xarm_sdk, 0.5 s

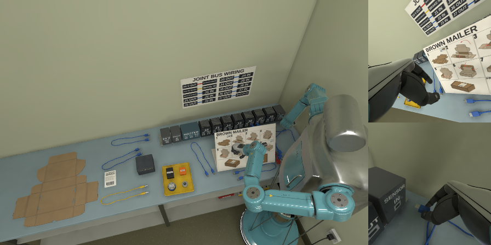R 24 -601 51, 19 -41 -89, -90 -43 0, 3, tips 15 34 124, 16 59 126, 7 45 63. L 385 -109 273, 0 0 -100, -85 52 0, 17, tips 15 -25 124, 15 -69 125, 7 -43 74. Base. Camera 476 658 1492, 18 -60 -78, -97 -23 -5
right.set_servo_cartesian([24.2, -601.2, 51.1, 179.7, -26.8, -64.4])
right.set_gripper_position(26)
right.move_thumb(15.3, 34.2, 124.0)
right.move_index(15.6, 59.4, 125.7)
right.move_middle(6.8, 44.9, 62.9)
left.set_servo_cartesian([385.0, -108.9, 273.0, 179.9, -0.3, -121.3])
left.set_gripper_position(147)
left.move_thumb(14.7, -24.6, 124.0)
left.move_index(14.8, -68.9, 125.4)
left.move_middle(6.5, -43.5, 74.0)
base.move(0.0, 0.0, 0.0)

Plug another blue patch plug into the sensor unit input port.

right.set_servo_cartesian([53.9, -621.1, 49.5, 177.1, -27.2, -63.8])
right.set_gripper_position(0)
right.move_thumb(16.8, 50.9, 118.1)
right.move_index(18.5, 41.4, 118.7)
right.move_middle(6.8, 45.0, 62.9)
left.set_servo_cartesian([385.1, -109.0, 273.0, 179.9, -0.3, -121.3])
left.set_gripper_position(144)
left.move_thumb(14.7, -24.3, 124.2)
left.move_index(14.7, -68.5, 125.4)
left.move_middle(6.5, -43.7, 74.1)
